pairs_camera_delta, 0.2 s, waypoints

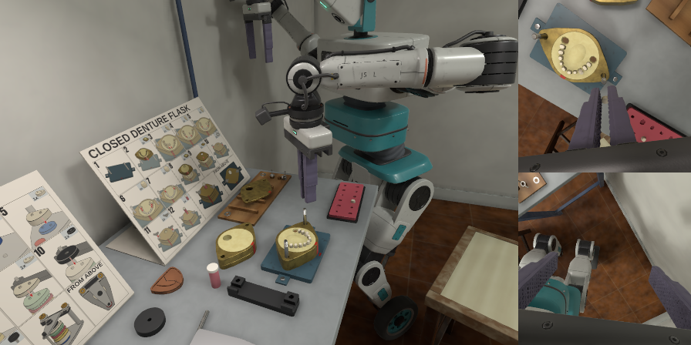R 4 -405 1122, 9 88 46, -41 -39 83, 128. L 109 48 708, 10 88 47, -30 -43 85, 10. Base. Camera 497, -9 -88 -46

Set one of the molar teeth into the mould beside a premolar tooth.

R: position x=+0 y=+0 z=+0 rotation rx=+0.0 ry=+0.0 rz=-0.1 | L: position x=-37 y=+32 z=-30 rotation rx=+1.5 ry=+19.2 rz=+10.6 grip=-10 | base forward=+0 left=+0 turn_left=+0.0
